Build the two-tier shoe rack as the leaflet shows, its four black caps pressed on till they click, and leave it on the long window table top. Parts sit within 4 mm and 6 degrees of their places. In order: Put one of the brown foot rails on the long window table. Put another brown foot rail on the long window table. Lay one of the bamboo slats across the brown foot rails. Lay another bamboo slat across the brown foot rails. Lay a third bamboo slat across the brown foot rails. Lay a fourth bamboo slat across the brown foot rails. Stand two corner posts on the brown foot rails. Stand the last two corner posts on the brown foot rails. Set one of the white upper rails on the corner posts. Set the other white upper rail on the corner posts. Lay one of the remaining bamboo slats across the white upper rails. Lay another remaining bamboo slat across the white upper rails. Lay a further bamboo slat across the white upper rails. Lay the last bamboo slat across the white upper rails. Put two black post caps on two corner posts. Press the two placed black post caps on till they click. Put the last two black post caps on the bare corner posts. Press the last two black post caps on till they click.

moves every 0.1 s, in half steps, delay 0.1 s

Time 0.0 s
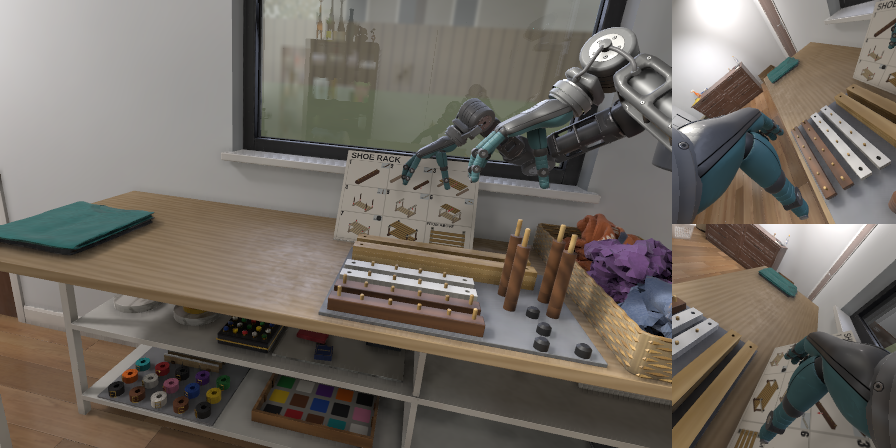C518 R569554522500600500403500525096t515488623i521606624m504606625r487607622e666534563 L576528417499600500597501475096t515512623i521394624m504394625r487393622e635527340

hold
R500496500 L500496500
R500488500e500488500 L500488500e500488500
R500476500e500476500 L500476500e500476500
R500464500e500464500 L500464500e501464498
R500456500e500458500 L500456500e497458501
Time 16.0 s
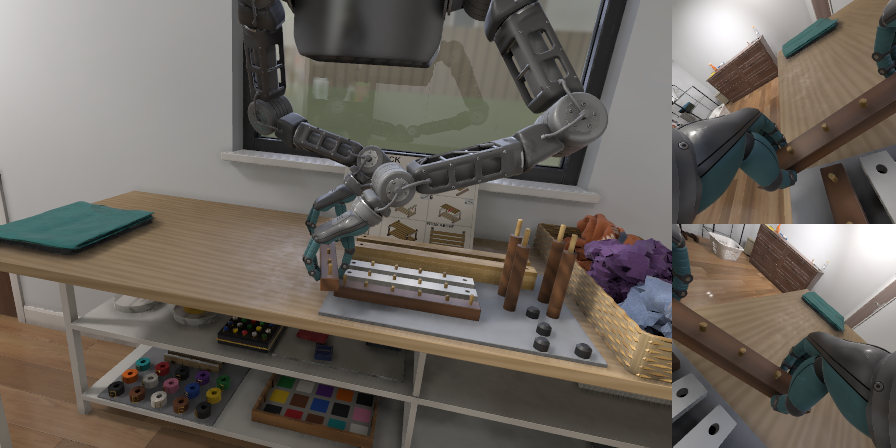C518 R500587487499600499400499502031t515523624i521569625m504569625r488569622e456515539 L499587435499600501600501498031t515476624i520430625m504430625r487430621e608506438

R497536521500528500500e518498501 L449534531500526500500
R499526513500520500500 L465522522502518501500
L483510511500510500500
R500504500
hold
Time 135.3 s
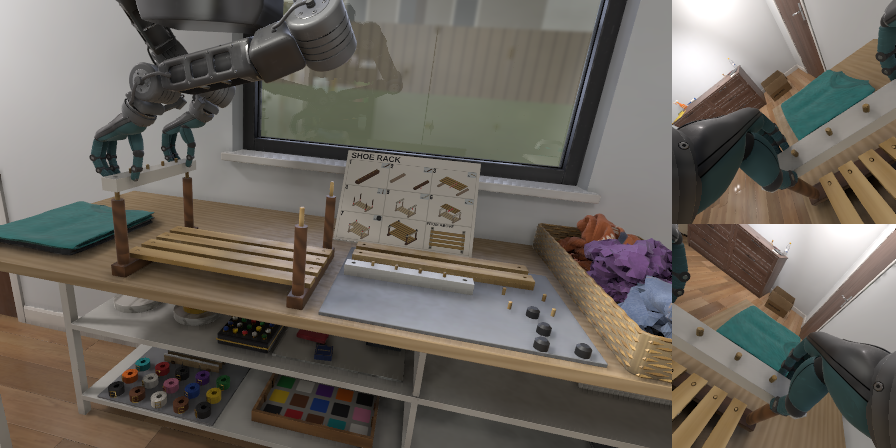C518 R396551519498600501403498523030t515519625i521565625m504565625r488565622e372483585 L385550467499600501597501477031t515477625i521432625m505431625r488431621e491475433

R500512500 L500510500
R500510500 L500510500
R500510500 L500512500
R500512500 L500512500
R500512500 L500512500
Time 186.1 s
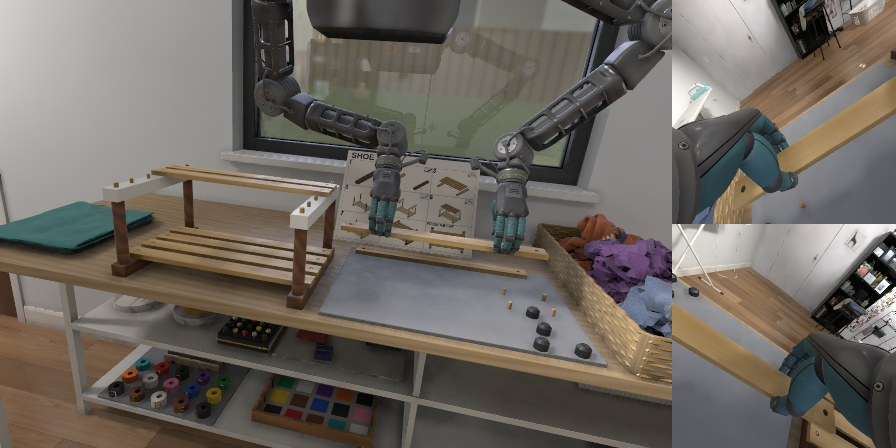C518 R533570464501600499476500403035t515521624i521570625m504571625r487571622e460502533 L594570450499600499524501597035t515479624i520430626m504429626r487429622e656453456

R466430417 L465430414
R464428421 L464428421
R458428427 L459428425
R439440437 L440440435
R419456448499500502500e453504481 L420456447
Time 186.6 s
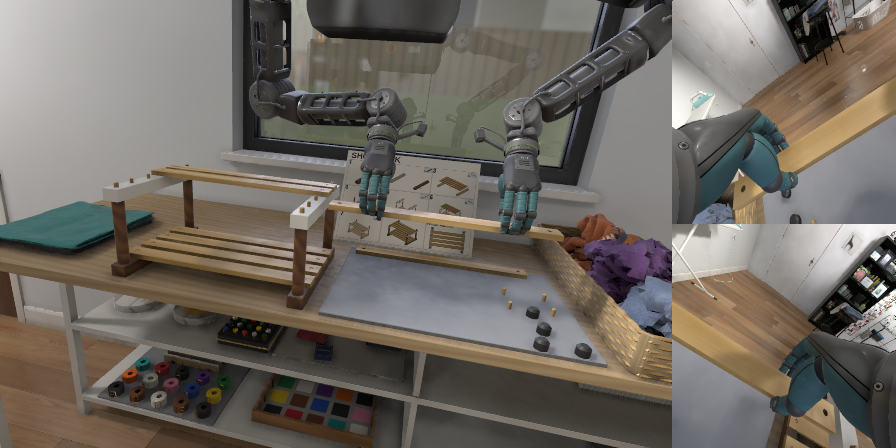C518 R524552444501600499476499403035t515521624i521570625m504571625r487571622e458505526 L585552429499600499524501597035t515479624i520430626m504429626r487429622e658442452

R401476457 L401476459
R393490466 L394490469
R389496487t500522494 L390498485e447602464
R388498505 L387500502
R387498518 L388498516501500498500
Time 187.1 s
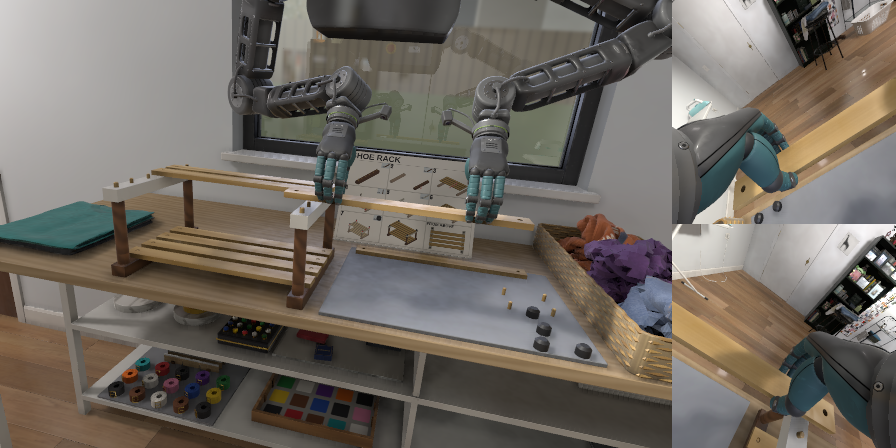C518 R500546434500600499476499403035t515521624i521570625m504571625r487571622e442503525 L561546419499600499524502597035t515479624i520430626m504429626r487429622e651459446

R389498528e398444535 L391498529
R391498536e396432536 L393498537
R393498537e397420534 L393498537
R394498526 L395498525
R391496511 L392496509e397566489
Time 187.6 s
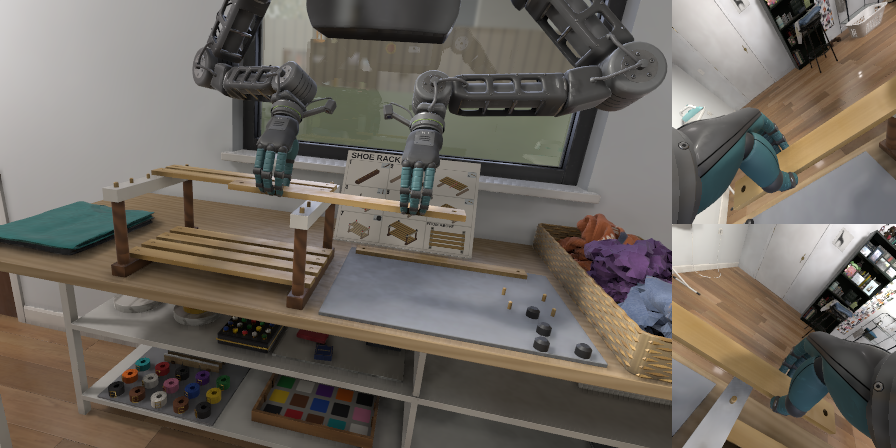C518 R472545441500600499476499403035t515521624i521570625m504571625r487571622e416488534 L533545426500600499523501597035t515479624i520430626m504429626r487429622e629484441

R389498503 L390496501e390556488
R386498508 L387498506e388548491
R387498522 L389498519e387542502
R395496533 L399498531e396534511
R420496538 L424496538e418524516
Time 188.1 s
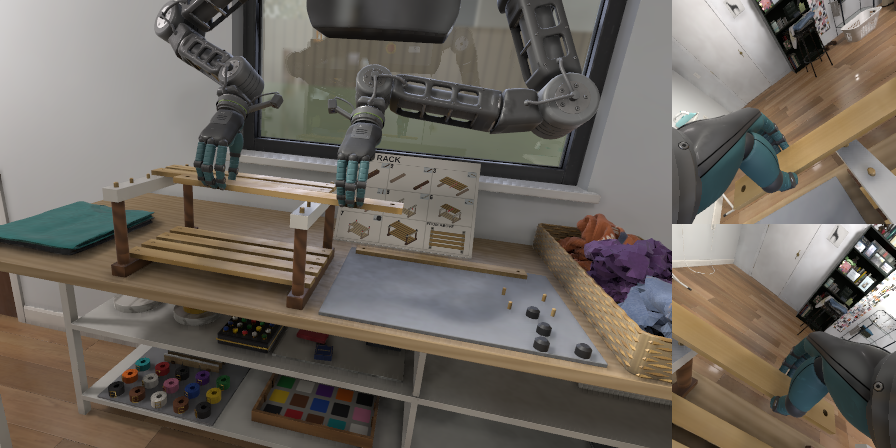C518 R441544445500600499476499403035t515521624i521571625m504571625r487571622e390455533 L502545429500600499523501597035t515479624i520430626m504429626r487429622e596500440

R445498538e446392445 L448498537e442516518
R460500540e449392406 L461500538e454514518
R461500542e454386368 L461500542e474510511
R457500558e471394365 L457498561e450514529
R452496579e492410411 L456498581e442516543
